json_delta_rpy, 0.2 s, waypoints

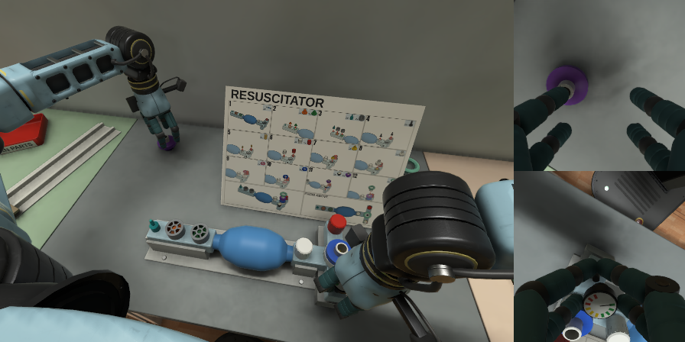R 268 -54 122, 0 1 -100, -69 73 1, 0, tips 19 -8 130, 19 5 131, -19 23 131, -19 -22 131. L 468 461 86, -1 -2 -100, -48 -88 2, 51, tips 19 34 131, 19 -34 131, -19 -34 131, -19 34 131. Base. Camera 123 34 528, 58 26 -77, 42 -91 0

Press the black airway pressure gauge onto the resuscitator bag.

{"right": {"position": {"x": 0.0, "y": -0.3, "z": 0.1}, "rotation": {"roll": 0.0, "pitch": 0.0, "yaw": 0.1}, "thumb": {"thumb_x": 0.0, "thumb_y": 2.0, "thumb_z": -0.8}, "index": {"index_x": 0.0, "index_y": -3.4, "index_z": -1.6}, "middle": {"middle_x": 0.0, "middle_y": -4.7, "middle_z": -1.2}, "ring": {"ring_x": 0.0, "ring_y": 5.9, "ring_z": -2.0}}, "left": {"position": {"x": 21.4, "y": 30.0, "z": -14.0}, "rotation": {"roll": 1.1, "pitch": -0.7, "yaw": -0.3}, "thumb": {"thumb_x": 0.0, "thumb_y": 0.2, "thumb_z": 0.0}, "index": {"index_x": 0.0, "index_y": 0.2, "index_z": 0.1}, "middle": {"middle_x": 0.0, "middle_y": 0.1, "middle_z": 0.4}, "ring": {"ring_x": 0.0, "ring_y": 0.0, "ring_z": 0.5}}}
